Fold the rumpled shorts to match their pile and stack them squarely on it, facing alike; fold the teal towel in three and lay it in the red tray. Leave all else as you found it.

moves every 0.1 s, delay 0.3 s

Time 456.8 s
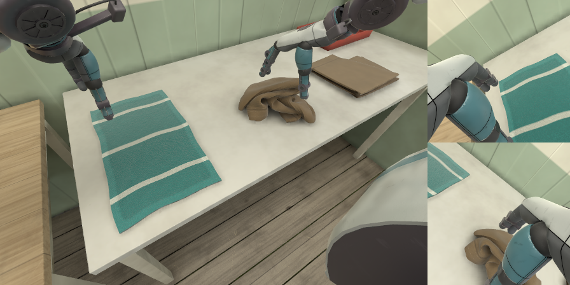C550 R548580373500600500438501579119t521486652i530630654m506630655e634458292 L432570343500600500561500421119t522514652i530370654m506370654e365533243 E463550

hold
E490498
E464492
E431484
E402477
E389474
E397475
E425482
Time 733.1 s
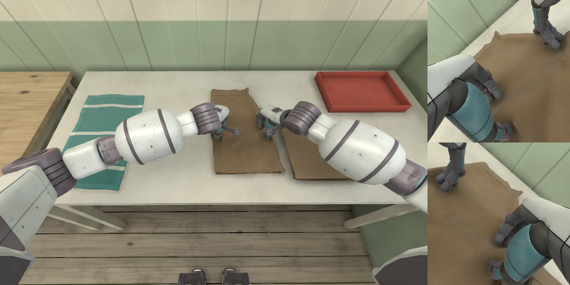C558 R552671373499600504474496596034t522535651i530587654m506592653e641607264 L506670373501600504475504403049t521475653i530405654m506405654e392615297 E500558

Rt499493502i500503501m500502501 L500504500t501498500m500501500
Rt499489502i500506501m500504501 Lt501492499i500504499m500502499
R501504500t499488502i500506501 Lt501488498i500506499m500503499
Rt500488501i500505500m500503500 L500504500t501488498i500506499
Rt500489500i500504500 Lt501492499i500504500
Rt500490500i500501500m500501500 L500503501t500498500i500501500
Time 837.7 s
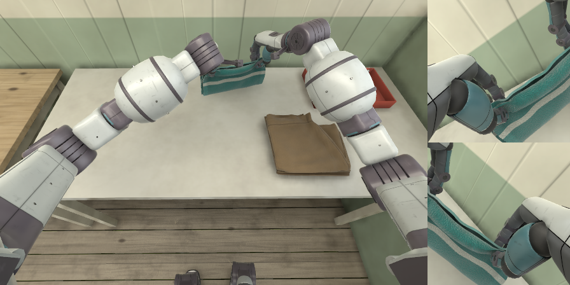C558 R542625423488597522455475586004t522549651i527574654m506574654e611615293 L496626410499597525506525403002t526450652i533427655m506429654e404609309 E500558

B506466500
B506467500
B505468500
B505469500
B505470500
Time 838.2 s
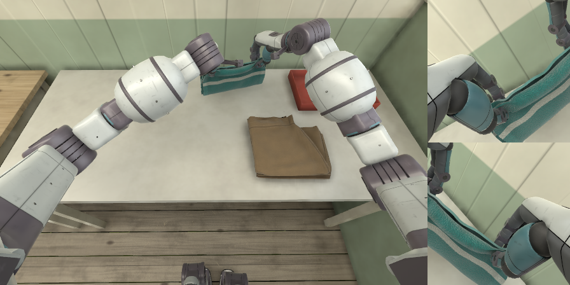C558 R542625423488597523455475586004t522549651i527574654m506574654e610615293 L496626410499597525506525403002t526450652i533427655m506429654e404609309 E500558

B505471500
B504473500
B504475500
B504477500
B503479500
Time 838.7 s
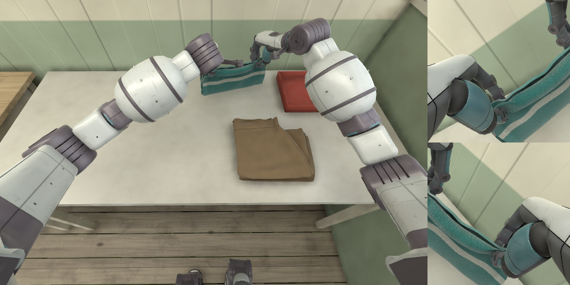C558 R542625423488597523455475586004t522549651i527574654m506574654e610615294 L496626410499597525506525403002t526450652i533427655m506429654e404609309 E500558

B503480500
B503482500
B503484500
B502486500
B502487500
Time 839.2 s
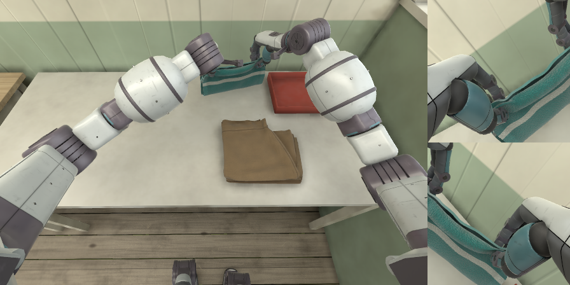C558 R542625423488597522455475586004t522549651i527574654m506574654e611615294 L496626410499597525506525403002t526450652i533427655m506429654e404609309 E500558

B502489500
B501491500
B501493500
B501495500
hold
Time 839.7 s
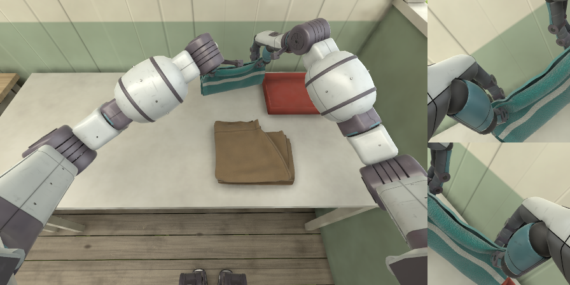C558 R542625423488597523455475586004t522549651i527574654m506574654e611615294 L496626410499597525506525403002t526450652i533427655m506429654e404609309 E500558

B500499497
B500500486
B500500469
B500500452
B500500440
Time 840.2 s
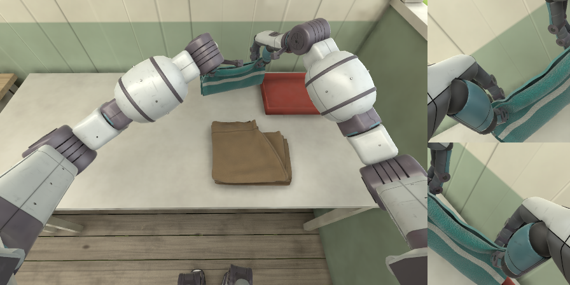C558 R542625423488597522455475586004t522549651i527574654m506574654e611615293 L496626410499597525506525403002t526450652i533427655m505429654e404609309 E500558

B500500437
R500500500500500501500t504529487 B500500441
B500500453
L498500500500500500500 B500500471
L498500500
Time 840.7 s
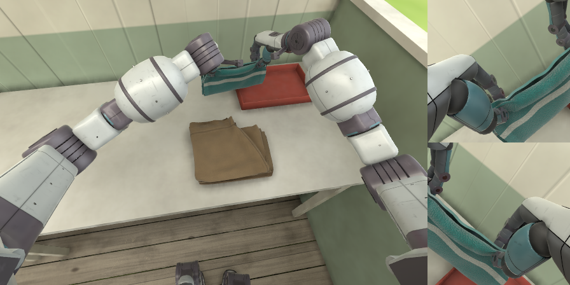C558 R542625423488597523455475586004t522549651i527574654m506574654e610615293 L496626410499597525506525403002t526450652i533427655m506429654e403609309 E500558

hold
R499500500
hold
hold
hold
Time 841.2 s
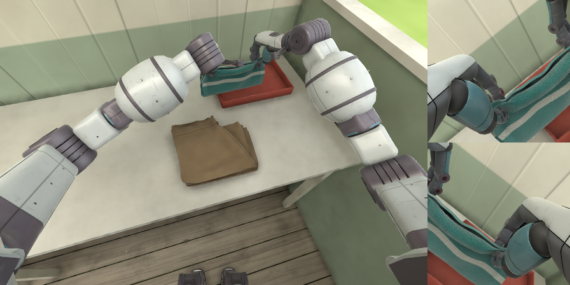C558 R542625423488597522455474586004t521549651i527574654m506574654e610616294 L496626410498597525506525403002t526450652i533427655m506429654e404609309 E500558

hold
hold
hold
hold
hold
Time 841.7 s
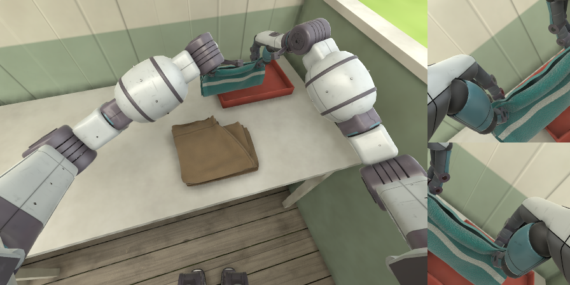C558 R542625423488597522455475586004t521549651i527574654m506574654e610615294 L496626410498597525506525403002t526450652i533427655m506429654e404609309 E500558

hold
hold
hold
hold
hold
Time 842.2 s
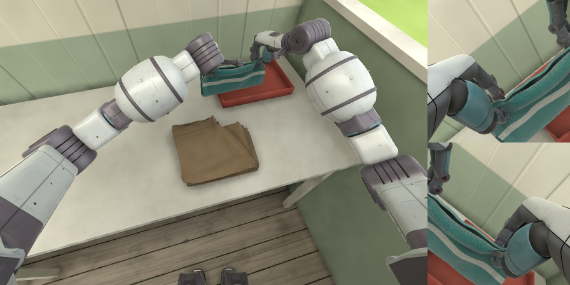C558 R542625423488597522455475586004t521549651i527574654m506574654e611615294 L496626410499597525506525403002t526450652i533427655m506429654e404609309 E500558

hold
hold
hold
hold
hold
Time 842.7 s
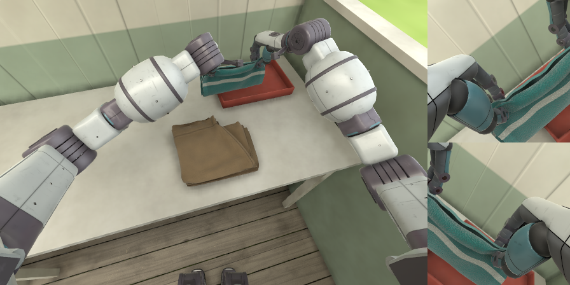C558 R542625423488597522455475586004t521549651i527574654m506574654e611615294 L496626410499597525506525403002t526450652i533427655m506429654e404609309 E500558

hold
hold
hold
R503500503 L503500503
R506500507501500500500 L506500507501500500500
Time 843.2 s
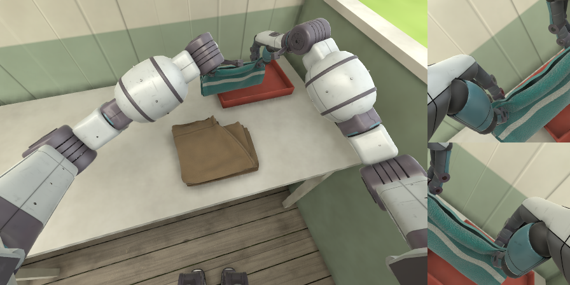C558 R542625423488597522455475586004t521549651i527574654m506574654e611615294 L496626410499597525506525403002t526450652i533427655m506429654e404609309 E500558

R510500513501500501500 L510500513
R513501517502500501500 L513501517502500500500
R514501522 L516501521
R516502524502500501500 L517502523503501500500
R515502525503500501500 L516501525503501500500
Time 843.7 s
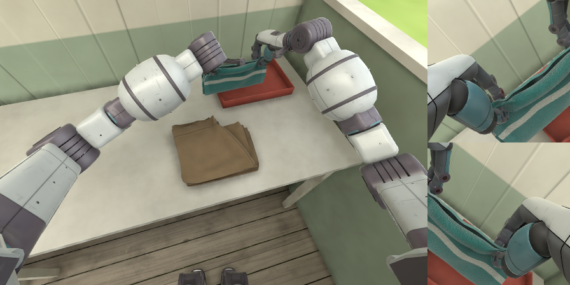C558 R544626425488597523455474586004t521549651i527574654m506574654e611615295 L498626413499597526506526404002t526450652i533427655m506429654e407609311 E500558

R515503524503501501500 L515502525503500500500e518494511
R513502525503501501500 L514502525503500500500e518493511
R513503525503500501500 L513503525503500500500e518494509
R512503525503500501500 L512504525503501500500e518495508
R512504525503501501500 L512504525504501500500e518495508
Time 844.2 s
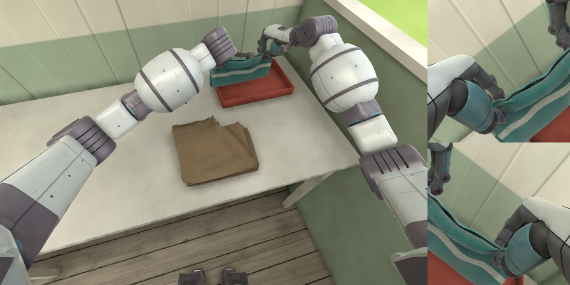C558 R552627438486595526456470585004t521550651i527574654m506574654e609611299 L506627425498596529506529405002t526450652i533427655m506429654e417607316 E500558

R511505526503501502500m500488495 L510504526504500500500e518495508
R510505528504500502500 L510504527505500500500e519494508
R510506529505500502500 L509506529505500500500
R509507530505500502500 L509508530505501500500
R509510529504501502500 L508509530506500500500
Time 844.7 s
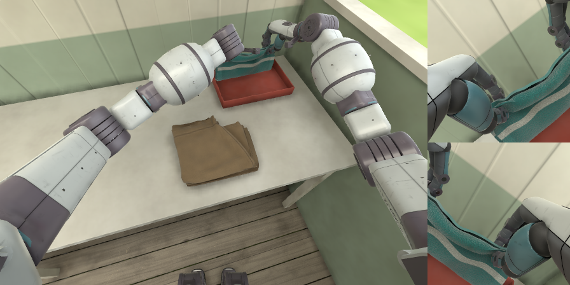C558 R558628451484594530457466583004t521550651i527574654m506574654e604607306 L513629439498594534506534406002t526450652i533427655m505429654e427603321 E500558

R507511528505501502500 L506511528506500500500
R504512523505501502500 L504513523505500500500
R502515518504500501500 L501515518505500500500
R501516512503500501500 L500517512504500500500e508501500
R499519508503500501500 L499519508503501500500e505502499
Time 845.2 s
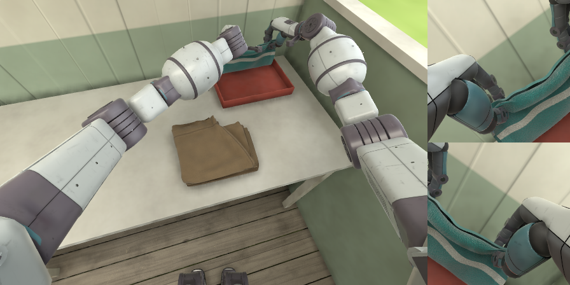C558 R562633467480591537458458581004t521550651i527574654m505574655e595602315 L517633454498591541506541409002t526450652i534427655m505429654e438601324 E500558

R500518504 L499517504e504504498
R499512503 L500513502502500500500e504504498
R500506501 L500506501
L500503499
hold
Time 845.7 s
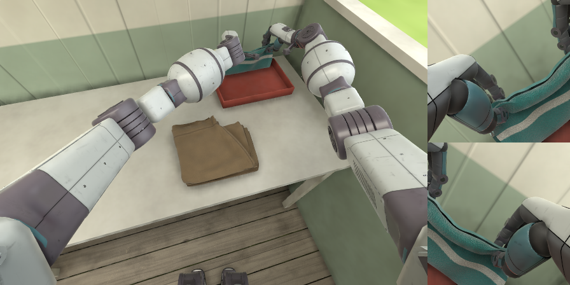C558 R562642473478588541459453578004t521550651i527574654m505574655e588600320 L517641460498589546505546411002t526450652i534427655m505429654e443601324 E500558

hold
hold
hold
hold
R501501499 L500502499
R501503498 L500504498
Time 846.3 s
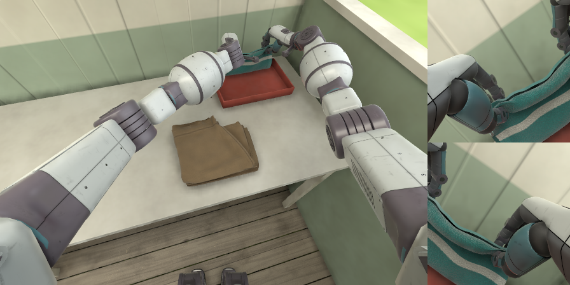C558 R562643473478588541459453578004t521550651i527574654m505574655e587600320 L517643461497588547505547412002t526450652i534427655m505429654e444602324 E500558

R502507496 L501507496
R502508494 L502509495
R503509492501501500500 L502510493
R503510490 L503510491
R503510489500500500500 L503509489499500500500
R502508488 L503508488
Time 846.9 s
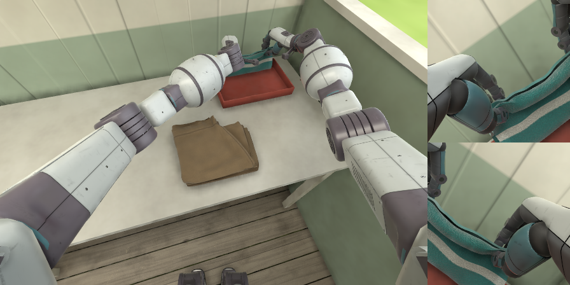C558 R563646472478588541459453578004t521550651i527574654m505574655e587601319 L517646459497588547505547412002t526450652i534427655m505429654e444603323 E500558

R503507488499500500500 L503507488
R503508487 L503508487499500500500
R503507487499500499500 L504508487498500500500
R503508488498500499500 L504508488498500500500
R503508488497500499500 L504507488497500500500
